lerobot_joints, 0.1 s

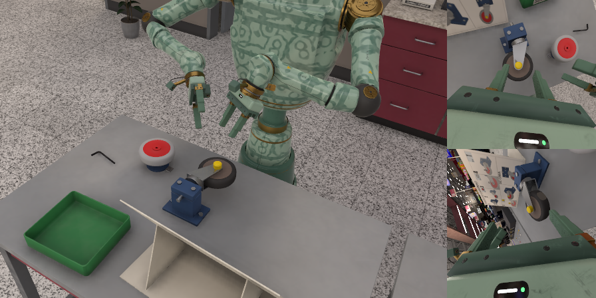R joints 23 58 -59 132 14 -43 -28, 400 -132 213, 70 53 -48, -38 -29 -88, 110. L joints 64 22 -74 110 75 -98 -104, 453 -6 251, 41 -29 -86, -58 -82 0, 50. Torso joints 482. Base. Camera 1342 374 966, -71 -31 -64, -44 89 6
{"right_j1.pos": 23.3, "right_j2.pos": 58.2, "right_j3.pos": -59.4, "right_j4.pos": 132.0, "right_j5.pos": 14.2, "right_j6.pos": -43.4, "right_j7.pos": -28.1, "right_grip.pos": 100, "left_j1.pos": 63.8, "left_j2.pos": 21.8, "left_j3.pos": -73.9, "left_j4.pos": 110.2, "left_j5.pos": 74.6, "left_j6.pos": -98.0, "left_j7.pos": -104.2, "left_grip.pos": 46, "t1.pos": 481.9, "forward.pos": 0.0, "left.pos": 0.0, "turn_left.pos": 0.0}

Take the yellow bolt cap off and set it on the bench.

{"right_j1.pos": 23.5, "right_j2.pos": 58.7, "right_j3.pos": -58.9, "right_j4.pos": 133.4, "right_j5.pos": 14.8, "right_j6.pos": -44.5, "right_j7.pos": -28.0, "right_grip.pos": 100, "left_j1.pos": 65.7, "left_j2.pos": 22.0, "left_j3.pos": -74.4, "left_j4.pos": 110.8, "left_j5.pos": 76.7, "left_j6.pos": -98.5, "left_j7.pos": -103.6, "left_grip.pos": 46, "t1.pos": 456.8, "forward.pos": 0.2, "left.pos": 0.1, "turn_left.pos": 0.0}
